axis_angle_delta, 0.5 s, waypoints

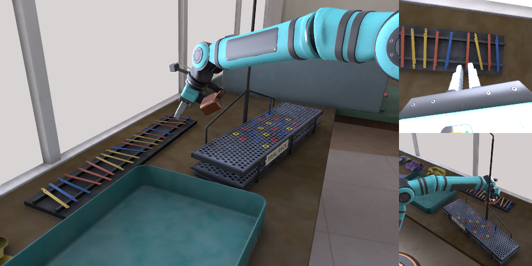R 950 -56 78, 47 14 -87, 59 -79 19, 13. Base. Camera 189 600 438, 65 -65 -39, -70 -72 2

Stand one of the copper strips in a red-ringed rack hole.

position: 0.4 -0.5 -2.6; rotation: 0.59 0.15 -0.79 18.2
base: 0.0 0.0 0.0
